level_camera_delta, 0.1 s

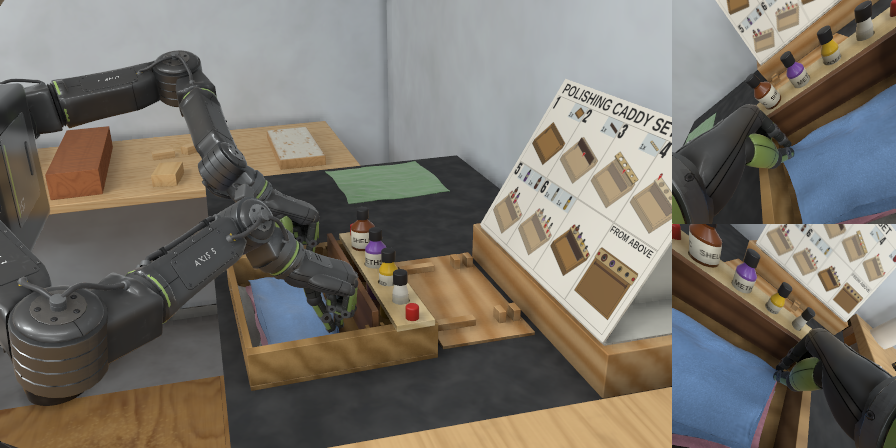R -25 537 905, 8 99 7, 97 -10 23, 0, tips 16 39 126, 18 52 126, 6 45 62, -10 43 56, -22 42 51. L -80 534 1118, 11 99 -3, -96 10 -25, 0, tips 15 -38 125, 16 -53 126, 6 -45 63, -10 -43 56, -22 -42 51. Base. Camera 591, -2 39 92, 100 5 0

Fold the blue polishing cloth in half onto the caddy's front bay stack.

R503505501500500498500t501515495i501486496m500500500r500500500l501499500 L503505501500500498500t501485495i502514495m500500500r500500500l500500500 B500500500
